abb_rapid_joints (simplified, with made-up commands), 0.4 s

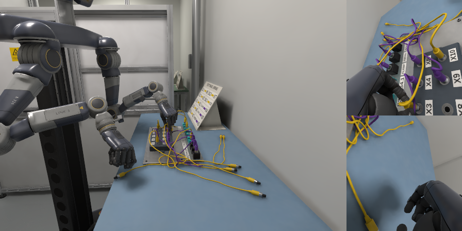R joints 87 39 -122 121 -5 -85 49, 378 -241 51, -4 -25 -97, 99 -14 0, 10, tips 18 29 107, 17 65 108, 6 43 74, -10 40 66, -21 39 60. L joints -4 5 6 111 22 -85 -42, 439 144 74, 8 6 -100, -75 67 -2, 1, tips 15 -35 124, 16 -57 125, 7 -45 63, -10 -42 56, -22 -42 51. Torso joints 670. Base. Camera 715 -768 405, -25 93 -26, 97 26 -1
T_ROB_R: MoveAbsJ [86.5,39.2,-122.2,121.2,-5.1,-85.0,49.3], v10, fine, tool0;
T_ROB_R: g_MoveTo 10.1;
T_ROB_R: Set_thumb [17.6,29.1,106.7];
T_ROB_R: Set_index [17.5,65.0,107.8];
T_ROB_R: Set_middle [6.4,43.5,74.1];
T_ROB_R: Set_ring [-9.7,40.2,65.9];
T_ROB_R: Set_little [-21.4,38.9,59.5];
T_ROB_L: MoveAbsJ [-3.9,5.3,6.4,110.9,21.8,-84.5,-42.1], v10, fine, tool0;
T_ROB_L: g_MoveTo 1.2;
T_ROB_L: Set_thumb [15.3,-34.9,123.5];
T_ROB_L: Set_index [16.0,-57.1,125.0];
T_ROB_L: Set_middle [6.9,-45.0,62.6];
T_ROB_L: Set_ring [-10.0,-42.4,55.7];
T_ROB_L: Set_little [-21.9,-42.2,50.6];
Set_torso [669.8];
Set_base [0.0,0.0,0.0];

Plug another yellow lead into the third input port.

T_ROB_R: MoveAbsJ [86.4,39.1,-122.0,121.2,-5.1,-85.0,49.2], v10, fine, tool0;
T_ROB_R: g_MoveTo 9.8;
T_ROB_R: Set_thumb [17.5,28.6,106.6];
T_ROB_R: Set_index [17.4,64.7,107.7];
T_ROB_R: Set_middle [6.3,43.6,73.3];
T_ROB_R: Set_ring [-9.9,40.2,66.1];
T_ROB_R: Set_little [-20.7,39.2,59.2];
T_ROB_L: MoveAbsJ [-3.9,4.4,6.4,109.8,22.0,-82.8,-42.8], v20, fine, tool0;
T_ROB_L: g_MoveTo 0.4;
T_ROB_L: Set_thumb [18.0,-57.4,114.3];
T_ROB_L: Set_index [20.7,-33.6,113.8];
T_ROB_L: Set_ring [-10.4,-41.9,56.5];
T_ROB_L: Set_little [-21.4,-41.7,50.9];
Set_base [0.1,-0.1,0.0];
